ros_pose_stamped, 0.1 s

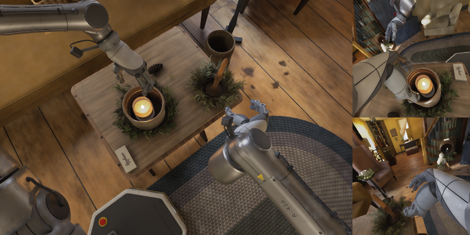R 648 189 920, 36 68 -64, 88 -47 0, 62, tips 12 12 134, 25 89 135, 7 90 135, -11 44 71. L 422 460 887, -15 -14 -98, -51 86 -4, 76, tips 11 -5 134, 26 -97 136, 7 -97 135, -11 -43 71. Camera 348 134 1498, 19 24 -95, 81 -59 2
right_pose: {position: {x: 0.6476, y: 0.1890, z: 0.9198}, orientation: {x: -0.777, y: -0.467, z: -0.362, w: 0.218}}
right_gripper: {position: 0.0616}
right_thumb: {thumb_x: 0.0122, thumb_y: 0.0119, thumb_z: 0.1340}
right_index: {index_x: 0.0255, index_y: 0.0894, index_z: 0.1353}
right_middle: {middle_x: 0.0066, middle_y: 0.0899, middle_z: 0.1350}
right_ring: {ring_x: -0.0109, ring_y: 0.0436, ring_z: 0.0710}
left_pose: {position: {x: 0.4218, y: 0.4595, z: 0.8874}, orientation: {x: 0.264, y: -0.959, z: 0.046, w: 0.092}}
left_gripper: {position: 0.0764}
left_thumb: {thumb_x: 0.0111, thumb_y: -0.0046, thumb_z: 0.1338}
left_index: {index_x: 0.0260, index_y: -0.0970, index_z: 0.1356}
left_middle: {middle_x: 0.0071, middle_y: -0.0972, middle_z: 0.1354}
left_ring: {ring_x: -0.0109, ring_y: -0.0431, ring_z: 0.0710}

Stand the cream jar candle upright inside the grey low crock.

right_pose: {position: {x: 0.6476, y: 0.1899, z: 0.9201}, orientation: {x: -0.777, y: -0.467, z: -0.361, w: 0.217}}
right_gripper: {position: 0.0615}
right_thumb: {thumb_x: 0.0118, thumb_y: 0.0115, thumb_z: 0.1339}
right_index: {index_x: 0.0255, index_y: 0.0889, index_z: 0.1355}
right_middle: {middle_x: 0.0066, middle_y: 0.0901, middle_z: 0.1350}
right_ring: {ring_x: -0.0109, ring_y: 0.0438, ring_z: 0.0704}
left_pose: {position: {x: 0.4206, y: 0.4752, z: 0.9035}, orientation: {x: 0.262, y: -0.959, z: 0.045, w: 0.097}}
left_gripper: {position: 0.0769}
left_thumb: {thumb_x: 0.0109, thumb_y: -0.0043, thumb_z: 0.1336}
left_index: {index_x: 0.0260, index_y: -0.0969, index_z: 0.1356}
left_middle: {middle_x: 0.0071, middle_y: -0.0966, middle_z: 0.1354}
